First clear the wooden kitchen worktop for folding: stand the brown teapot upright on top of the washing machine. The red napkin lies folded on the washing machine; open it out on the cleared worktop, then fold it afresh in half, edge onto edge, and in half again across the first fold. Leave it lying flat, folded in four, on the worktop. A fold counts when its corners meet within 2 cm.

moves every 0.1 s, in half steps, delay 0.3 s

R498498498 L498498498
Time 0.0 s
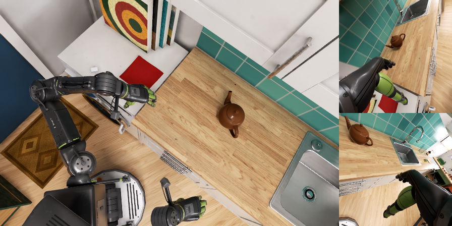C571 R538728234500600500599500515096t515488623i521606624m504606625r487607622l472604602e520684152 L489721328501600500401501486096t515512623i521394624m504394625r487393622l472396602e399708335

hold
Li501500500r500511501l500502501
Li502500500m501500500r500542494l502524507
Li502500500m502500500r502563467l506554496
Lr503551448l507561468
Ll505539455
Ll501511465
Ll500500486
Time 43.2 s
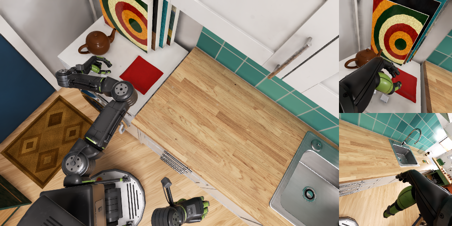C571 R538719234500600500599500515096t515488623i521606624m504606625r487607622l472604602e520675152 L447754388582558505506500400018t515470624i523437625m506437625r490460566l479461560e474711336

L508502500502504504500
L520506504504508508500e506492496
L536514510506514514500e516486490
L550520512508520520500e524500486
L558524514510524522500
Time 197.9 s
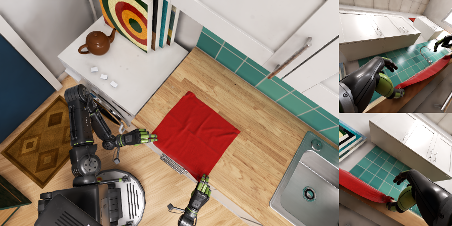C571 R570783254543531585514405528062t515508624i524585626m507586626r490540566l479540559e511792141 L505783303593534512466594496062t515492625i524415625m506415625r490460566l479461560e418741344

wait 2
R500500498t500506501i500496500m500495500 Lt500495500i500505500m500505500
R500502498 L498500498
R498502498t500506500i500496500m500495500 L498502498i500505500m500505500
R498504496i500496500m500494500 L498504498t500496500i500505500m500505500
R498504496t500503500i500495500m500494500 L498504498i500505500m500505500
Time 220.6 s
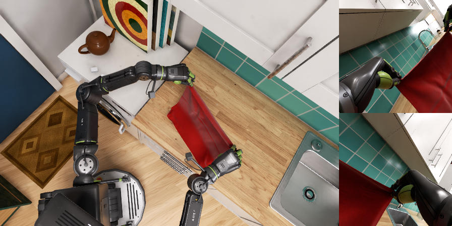C571 R589720285566559547548419534000t514540624i526548625m503545625r490543556l478542551e527728180 L545720356567574501426567498000t515460625i524452625m506451626r490457556l478458551e431740346

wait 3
R502504500 L502502500500498500500
R508514502500500498500e496498508 L508512504
R516526508502498496500e496502512 L516526508502496498500
R522532512 L522534512502494498500
R526540514502496498500 L526538514500494498500
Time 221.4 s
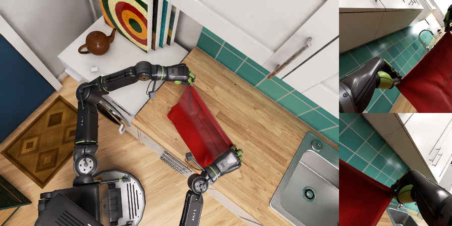C571 R589721285566559547548419534000t514540624i526548625m503545625r490543556l478542551e527728180 L545721356567574502426567498000t515460625i524452625m506451626r490457556l478458551e431740346

R526544514504496496500 L528542514500494498500
R528542514504496496500 L528542514502492498500
R526542514502496496500 L526542514502492498500
R522540510502498496500 L522540512500494496500
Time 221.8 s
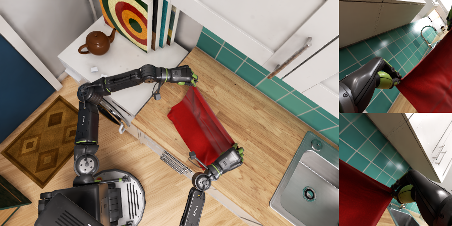C571 R595730289566557549545418534000t514540624i526548625m503545625r490543556l478542551e526731184 L551730360568573505427568495000t515460625i524452625m506451626r490457556l478458551e432741346

R518540508504498496500 L518540508500496498500
R510540504 L510540504
R502540498 L502538498502498498500
R490534492500498500500e502518492 L492534492
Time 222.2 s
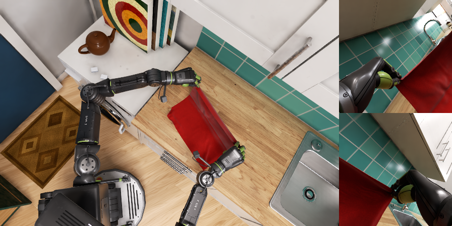C571 R601740292566554552543416533000t514540624i526548625m503545625r490543556l478542551e525740190 L557740363569572508428569492000t515460625i524452625m506451626r490457556l478458551e434742346

R482532486 L484530486500500500500
R476528480498498504500 L476528482500504502500
R472528478496498506500 L470528478500506502500
R468526476494498506500 L466526476500506502500
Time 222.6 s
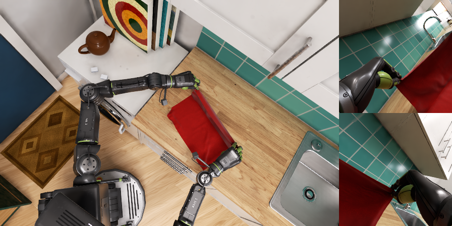C571 R601749292566553553542415533000t514540624i526548625m503545625r490543556l478542551e524747191 L557748363569572509429570491000t515460625i524452625m506451626r490457556l478458551e433743346

R466526476494498506500 L464524476500506502500
R464526476494496506500 L466522474500506502500
R466526476494496508500 L466524474500506502500
R468524478494498506500 L468524476500506502500
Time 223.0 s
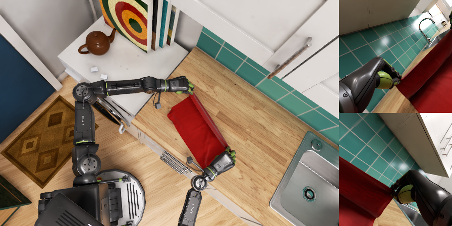C571 R595755288563557552544418536000t514540624i526548625m503545625r490543556l478542551e527750182 L551755359569573506428569494000t515460625i524452625m506451626r490457556l478458551e426740345

R470522480496498506500 L470520478500506502500
R476516484496498504500 L478514480
R484508488498498502500 L486508484500502502500
R492504494 L492504492500502502500
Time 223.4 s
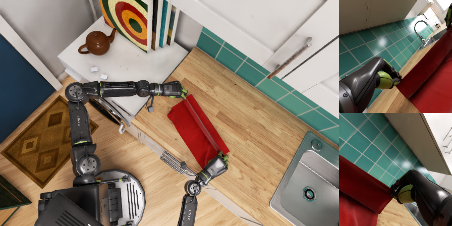C571 R588761283559562551547422541000t514540624i526548625m503545625r490543556l478542551e529751174 L543761355568574503427568497000t515460625i524452625m506451626r490457556l478458551e419737344

hold
hold
hold
hold
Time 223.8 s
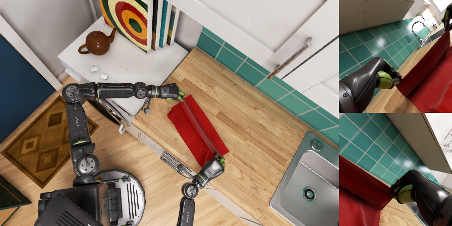C571 R585764282558564551548423542000t514540624i526548625m503545625r490543556l478542551e530753171 L541764353567574502426567498000t515460625i524452625m506451626r490457556l478458551e416738343

R498496496
hold
L500494494
hold
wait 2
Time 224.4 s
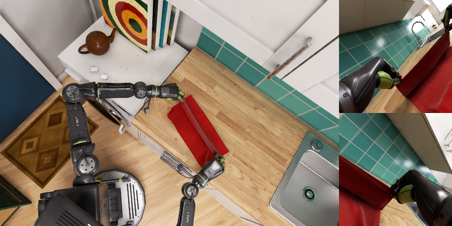C571 R585764282558564551548423542000t514540624i526548625m503545625r490543556l478542551e530753171 L541764353567574502426567499000t515460625i524452625m506451626r490457556l478458551e416738343

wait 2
R492504494498500502500 L494502492
R486512490 L490510484500502502500
R480518484498500502500 L486518476
R474524480498500502500 L484524472500502502500
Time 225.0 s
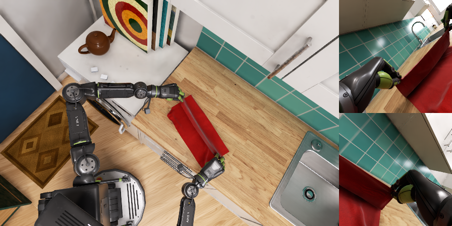C571 R585764282558564551548423542000t514540624i526548625m503545625r490543556l478542551e530753171 L541764352567574502426567499000t515460625i524452625m506451626r490457556l478458551e416738343

R472528480498500504500 L482526470500502502500
R472530480498500504500 L482526470500502502500
R472528482 L484526472500504504500
R476528482498500502500 L486526474
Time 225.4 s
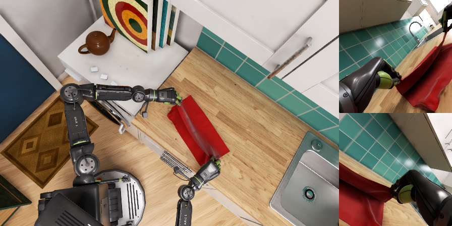C571 R580769278556566549550425544000t514540624i526548625m503545625r490543556l478542551e530755168 L538769348566575501425566500000t515460625i524452625m506451626r490457556l478458551e414737342

R480524486496500502500 L488526476500502502500
R482522488e500504492 L490526482500502502500
R484520488498500502500 L492524484500502502500
R486518488 L492524486500502502500
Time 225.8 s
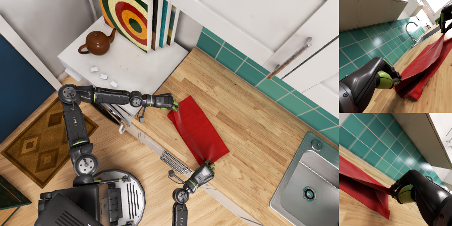C571 R575776275555568548551427545000t514540624i526548625m503546625r490543556l478542551e529760163 L534776343564577499424564501000t515460625i524452625m506451626r490457556l478458551e411738342

R488516490 L488520490
R488514492 L486514494500500496500
R490512494502498500500 L480510500500500494500
R492510494502500498500 L478508500500500492500
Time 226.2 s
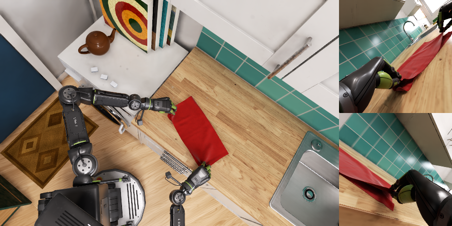C571 R572781273554569547552428546000t514540624i526548625m503546625r490543556l478542551e529761161 L532782340563577499423563502000t515460625i524452625m506451626r490457556l478458551e410741341

R494508494502500498500 L478508500500500492500
R494508496502500498500 L480506498500502492500
R496506496502500498500 L484504498498502492500
R496504496502500498500 L488502498
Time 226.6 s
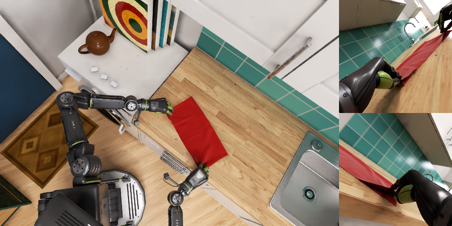C571 R570784272555568548551427545000t514540624i526548625m503546625r490543556l478542551e528765160 L528785341567574499426567502000t515460625i524452625m506451626r490457556l478458551e405753339

R496502496 L494502498500500498500
R498500498 Lt501487496
Lt501485495i498506498m500507496
Lt502484495i497506498m500508496
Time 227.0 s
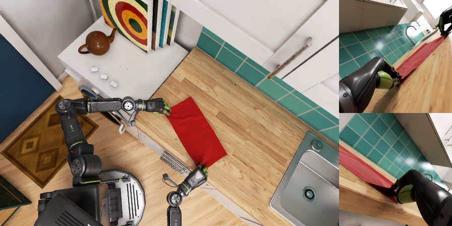C571 R570785271556567549551426544000t514540624i526548625m503546625r490543556l478542551e527767159 L526786341571571498429571502000t515460625i524452625m505451626r490457556l478458551e400765334

Lt502482494i497507497m500509495
Lt502480493i496508497m499510495
Lt502479492i497510496m499511494
hold
R500498500
Lt501479492
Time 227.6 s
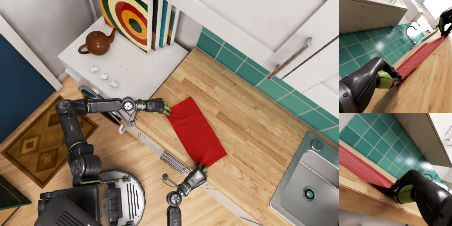C571 R569785271556567549550426544000t514540624i526548625m503546625r490543556l478542551e527767159 L526786341571571498429571502000t515459625i524451625m507450626r490457556l478458551e400766333

hold
hold
hold
hold
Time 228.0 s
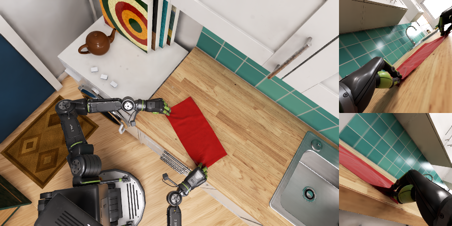C571 R570785272556567549550426544000t514540624i526548625m503546625r490543556l478542551e527767160 L526786341571571498429571502000t516459625i526451625m509450627r490457556l478458551e400766333

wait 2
R500496498t502514494i496493497m503495496r500500501l500500501 L500498498t501482493i496507497m497509495r500500501
R502494500t502504498i498502500m503503499r500500503l501498503 L500496498t500494497i498499499m498500497r500501502l500501501
R502492500t501494500i499510500m502513500r500498507l501499505 L502492498t499506499i498489500m499491498r500501505l500501505
R502492500t500491501i499513500m500514500r500498508l500498504 L504490496t499511499i499487500m499488499r500502508l501502507
R502492502t499489501i499513499m500514500 L504490496t499513500i499488500m499488500
R500492502t500494500i499507500m501507500r500499503l500500502 L502488498t500507500i499494500m499494500r500501504l501501503
R498494498t500498500i499501500m500502500r500500502l500500502 L496490498m500499500l500500502
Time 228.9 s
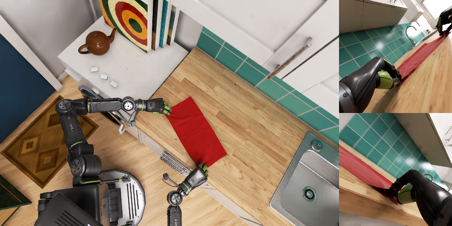C571 R570785272556567549550426544000t516540623i525552626m506551625r490542559l479541554e527767160 L526785341571571498429571502000t515458624i525448625m507447625r490458559l478459553e400765334

R494494492r500500501 L490492498i500501500r500501501l500500501
R486494486i500499500l500500502 L484494498
R482496482m500499500 L478494496
R480496482l501500501e500498486 L472494496t500499500
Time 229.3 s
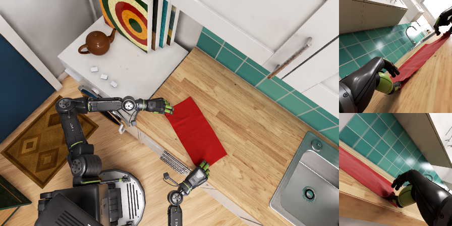C571 R570784272556567549550426544018t515531624i524564625m506564625r490540566l478540557e528766160 L526784341570571498429571502018t515469624i523437625m506436625r490459565l479461559e401763334

R478494482e502492486 L472492498
R478484480l501499500 L472484498
R478476478 L470474500
R480472480 L472472498
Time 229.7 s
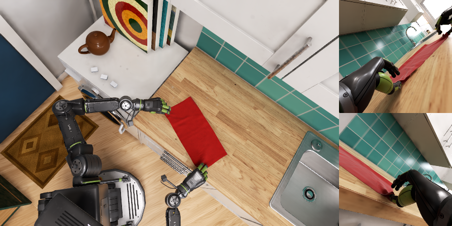C571 R567783269556567549550426544017t515531624i523563625m506563625r490540566l478540559e528766157 L522783341571571498429571502017t515470624i524438625m506437625r490460566l479461559e397764332

R484476484 L478474498
R492484490 L488484498
R498494496
hold
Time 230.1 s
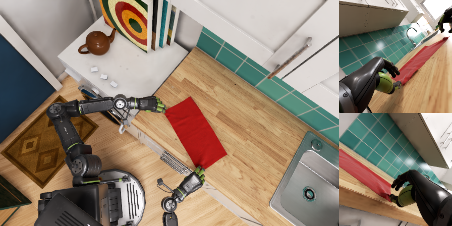C571 R562779265556567549550426544017t515531624i523563625m506563625r490540566l479539559e528764153 L516779341571571498429571502016t515469624i524438625m506437625r490460566l479461559e391764328

hold
hold
hold
L502498498
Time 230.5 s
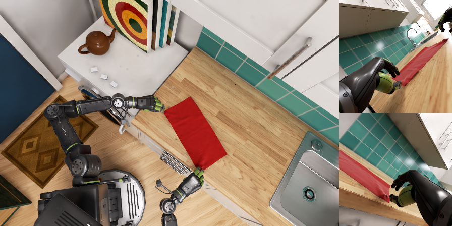C571 R561777264556567549550426544017t515531624i523563625m506563625r490540566l479539559e528763152 L514777341571571498429571502016t515469624i524438625m506437625r490460566l479461559e390764327

hold
L500498500
hold
hold
Le500512496
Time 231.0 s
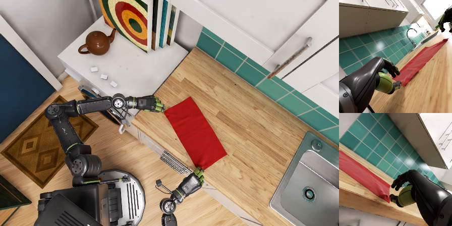C571 R561777264556567549550426544017t515531624i523563625m506563625r490540566l479539559e528763152 L515778341571571498429571502016t515469624i524438625m506437625r490460566l479461559e390764328

Le502524492
L500498496e504532490
Le506536490
Le508538488
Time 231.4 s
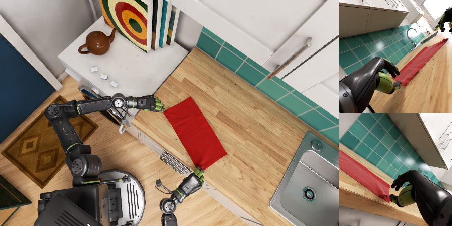C571 R561777264556567549550426544017t515531624i523563625m506563625r490540566l479539559e528763152 L515778341571571498429571502016t515469624i524438625m506437625r490460566l479461559e391765327

Rt500490500i500510500m500510500 L504496496500498502500t500510500i500490500m500490500e508522496
Rt500481500i500519500m500519500 L516492488498496506500t500511500i500489500
R500500500498502502500 L526486480498494508500t500509500
Rm500510500 L534482470498494510500e522430540
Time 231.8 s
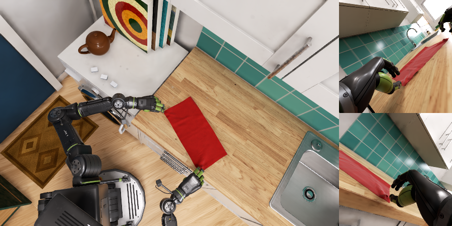C571 R561777264556567549550426544017t515531624i523563625m506563625r490540566l479539559e528763152 L515778341571571498429571502016t515469624i524438625m506437625r490460566l479461559e392772325

R500500500498502502500 L540482464496494512500e536466534
R498500500498504504500 L542482466496492512500
R498500502496504504500 L552478460496488516500
R498500502496504504500 L568472449494484520500
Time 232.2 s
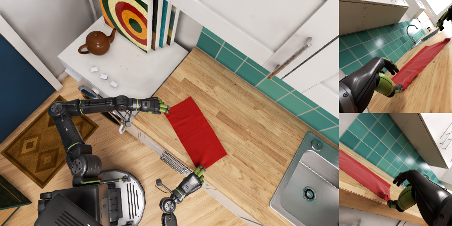C571 R561777265556568548551427544053t515513624i524581625m506581625r490540566l479539559e528763153 L519776338566575500425566499037t515479624i524427625m506427625r490460566l479461559e395762331

R500502502496504504500 L580470443494482522500e616414555
R502502502496504504500 L584476439492484522500e624384547
R500502500496504506500 L586486437490486520500e632390527
R498502502496504506500 L586492437490488516500e636410503
